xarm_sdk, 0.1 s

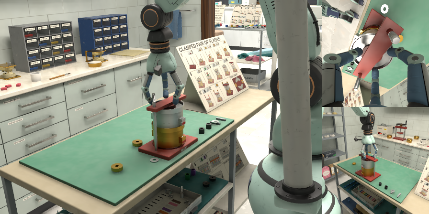R 379 13 173, -1 -7 -100, 100 2 -1, 60, tips 0 -39 147, 32 19 146, -33 19 146. Base. Camera -246 839 499, 58 -75 -32, -80 -60 -4
arm.set_servo_cartesian([378.5, 12.5, 173.2, -179.4, 3.7, 91.0])
arm.set_gripper_position(362)
arm.move_thumb(0.0, -39.4, 146.5)
arm.move_index(32.4, 18.8, 146.3)
arm.move_middle(-32.9, 18.7, 146.3)
base.move(0.0, 0.0, 0.0)

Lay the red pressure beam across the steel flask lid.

arm.set_servo_cartesian([376.0, 5.4, 206.5, -179.8, 2.7, 90.9])
arm.set_gripper_position(352)
arm.move_thumb(0.0, -38.6, 146.9)
arm.move_index(32.3, 18.0, 146.3)
arm.move_middle(-32.2, 18.3, 146.5)
